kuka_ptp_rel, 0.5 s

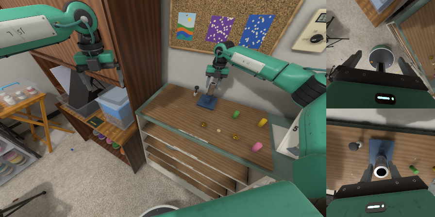R joints 97 53 -91 76 -88 96 -131, 677 -435 999, 0 -1 -100, -45 -89 1, 46. L joints 117 31 -96 95 -67 97 -116, 570 121 1139, 0 0 -100, 0 -100 0, 110. Torso joints 583. Base. Camera 138 -18 1379, 72 -15 -68, -20 -98 0

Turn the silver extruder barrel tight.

R: PTP_REL {A1 -0.04, A2 -0.18, A3 -0.44, A4 -0.18, A5 -0.10, A6 -0.29, A7 -7.98}
R: GRIP(29.3)
L: PTP_REL {A1 -0.21, A2 0.08, A3 -0.11, A4 0.18, A5 -0.18, A6 -0.24, A7 0.03}
SET_torso({t1 2.7})
